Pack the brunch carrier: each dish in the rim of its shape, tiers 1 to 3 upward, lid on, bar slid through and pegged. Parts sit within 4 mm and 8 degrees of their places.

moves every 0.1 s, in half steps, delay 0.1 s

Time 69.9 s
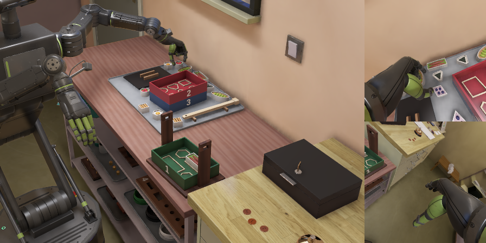C532 R419711564500600501564501423096t515488623i521606624m504606625r487607622l472604602e334688563 L495752783516597482423502436032t515486624i515421625m506456574r490460566l479461560e392695784

L458524595498472499500e474512501
L459522594498472499500e480514500
L461522588498474499500
L468518571501478498500
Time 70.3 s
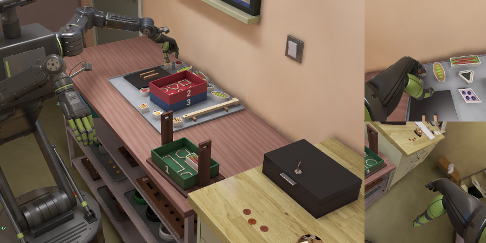C532 R419711564500600501564501423096t515488623i521606624m504606625r487607622l472604602e334688563 L486758805520597484438500421032t515486624i515421625m506456574r490460566l479461560e385698784

L476514554501482498500
L485508534500490500500
L491502516500496500500
L498498503500498500500
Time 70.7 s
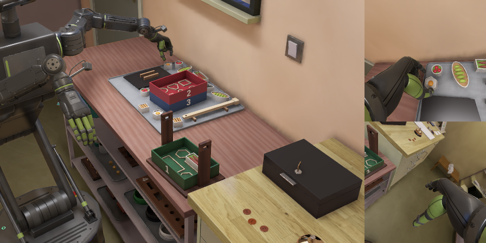C532 R419711565500600501564501423096t515488623i521606624m504606625r487607622l472604602e334688563 L480762818523596487449500414032t515486624i515421625m506456574r490460566l479461560e383700784

hold
hold
hold
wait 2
L501496496
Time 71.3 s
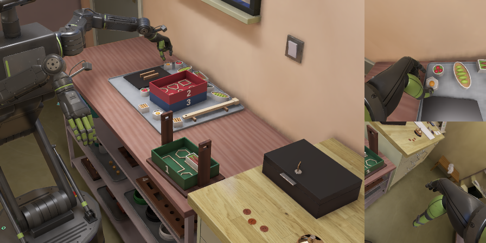C532 R419711564500600501564501423096t515488623i521606624m504606625r487607622l472604602e334688563 L480762818523596487450500414032t515486624i515421625m506456574r490460566l479461560e383700784

hold
hold
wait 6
L501506496
L502514494
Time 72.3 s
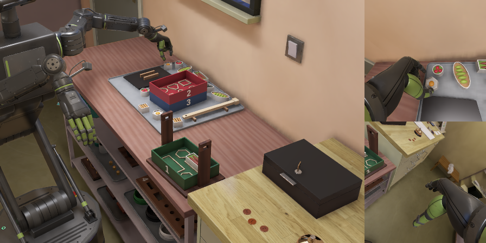C532 R419711564500600501564501423096t515488623i521606624m504606625r487607622l472604602e334688563 L480762818523596487450500414032t515486624i515421625m506456574r490460566l479461560e383700784

L502524494
L501534496
L501534496
L501528496e508510499
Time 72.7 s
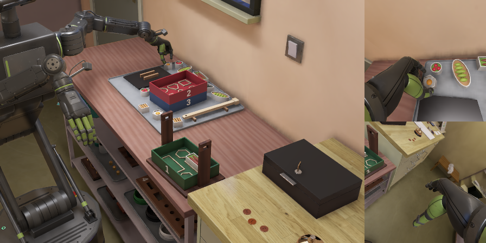C532 R419711564500600501564501423096t515488623i521606624m504606625r487607622l472604602e334688563 L481767817523596487450500414032t515486624i515421625m506456574r490460566l479461560e385703783

L500518497e512494501
L498510499e509488501
hold
hold
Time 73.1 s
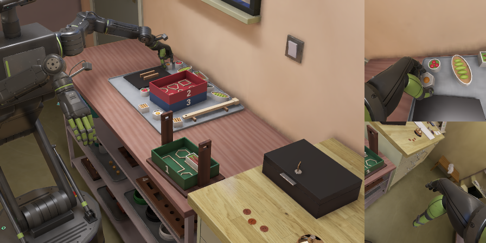C532 R419711564500600501564501423096t515488623i521606624m504606625r487607622l472604602e334688563 L481773817523596487450500414032t515486624i515421625m506456574r490460566l479461560e386703783

hold
Lt500495500i500504500
Le509490501
Lt500495500i500504500
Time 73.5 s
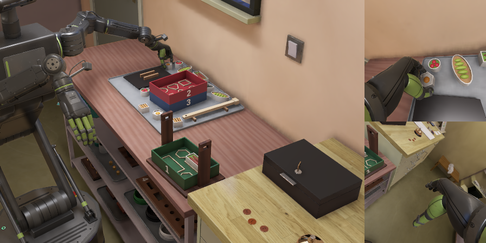C532 R419711564500600501564501423096t515488623i521606624m504606625r487607622l472604602e334688563 L481773817523596487450500414029t515484624i515422625m506456574r490460566l479461560e386703783

Lt500496500i500504500
Li500504500
Lt500497500
Li500503500
Lt500491499i500508499m500500497r500500498l500500498
Lt501487498i501513498r500500497l501500497
Lm500500497
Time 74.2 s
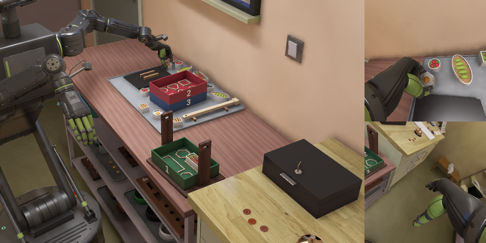C532 R419711564500600501564501423096t515488623i521606624m504606625r487607622l472604602e334688563 L481773817523596487450500414023t515480624i515426625m506456573r490460565l478461559e387701784

Lt501485497i502514497m500500497r500500497l501499497
Lm500500497r500500497
Lm500500497l500500498
Li501514497m500500497r500500497l500500498
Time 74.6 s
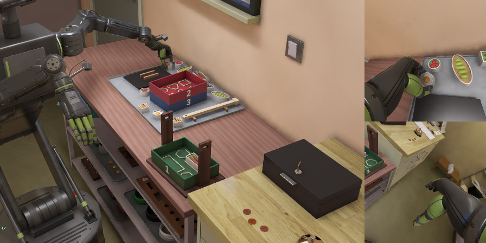C532 R419711564500600501564501423096t515488623i521606624m504606625r487607622l472604602e334688563 L481773817523596487450500414022t515479624i516427625m506456568r490460561l479460555e387701784

hold
L500492497m500500497r500499497l500499498
L501482496500502500500
L505468489500506500500m500500497r500499498l500499498
L512456477500510500500
